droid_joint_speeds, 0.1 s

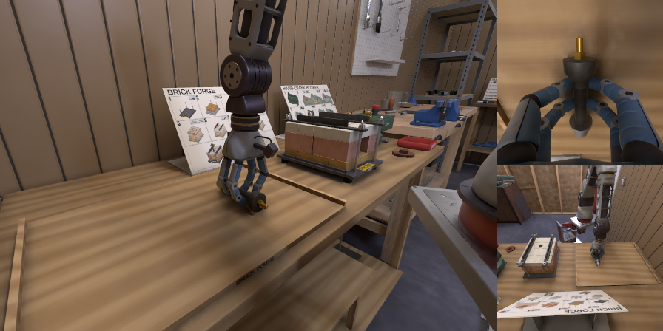R joints 22 35 128 1 14 -83, 666 -163 860, 5 -1 -100, 50 86 1, 19, tips 18 -17 146, 18 18 146, -18 15 146, -18 -15 145. Torso joints 457. Base. Camera 501 288 1096, 30 -89 -34, -95 -32 -1

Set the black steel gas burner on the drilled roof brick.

[0.01, -0.15, 0.00, -0.13, 0.16, 0.07, 0.97, 0.000, 0.000, 0.000, 0.000, 0.000, 0.000, 0.000, 0.000, 0.000, 0.000, 0.000, 0.000, 0.000, 0.000, 0.000, 0.00]
